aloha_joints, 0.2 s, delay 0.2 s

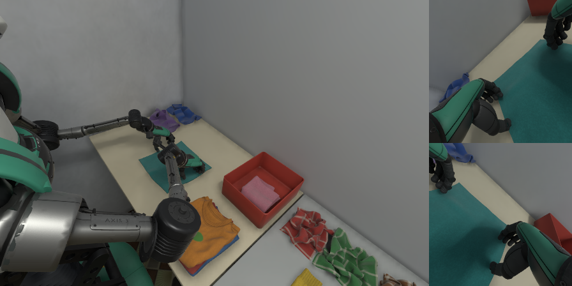R joints 61 25 -88 88 23 -61 72, 524 -14 27, 3 0 -100, 99 12 3, 52, tips 15 13 124, 21 80 125, 4 80 125, -13 80 122, -28 83 109. L joints 15 25 -21 99 16 -64 19, 518 195 28, 1 0 -100, -100 10 -1, 51, tips 15 -14 124, 21 -80 125, 4 -81 125, -13 -81 121, -28 -83 110. Torso joints 310. Base. Camera 166 -516 707, 54 55 -63, 76 -65 8
[0.255, 0.441, -0.369, 1.725, 0.276, -1.111, 0.339, 0.53, 0.015, -0.014, 0.124, 0.021, -0.080, 0.125, 0.004, -0.081, 0.125, -0.013, -0.081, 0.121, -0.028, -0.083, 0.110, 1.060, 0.443, -1.531, 1.538, 0.400, -1.067, 1.265, 0.54, 0.015, 0.013, 0.124, 0.021, 0.080, 0.125, 0.004, 0.080, 0.125, -0.013, 0.080, 0.122, -0.028, 0.083, 0.109, 0.310, 0.000, 0.000, 0.000]

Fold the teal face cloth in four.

[0.252, 0.437, -0.372, 1.713, 0.270, -1.095, 0.339, 0.54, 0.015, -0.014, 0.124, 0.021, -0.079, 0.125, 0.004, -0.081, 0.125, -0.012, -0.080, 0.122, -0.028, -0.082, 0.110, 1.050, 0.439, -1.533, 1.527, 0.388, -1.055, 1.269, 0.55, 0.015, 0.014, 0.124, 0.021, 0.081, 0.125, 0.004, 0.081, 0.125, -0.013, 0.080, 0.122, -0.028, 0.083, 0.109, 0.310, 0.000, 0.000, 0.000]
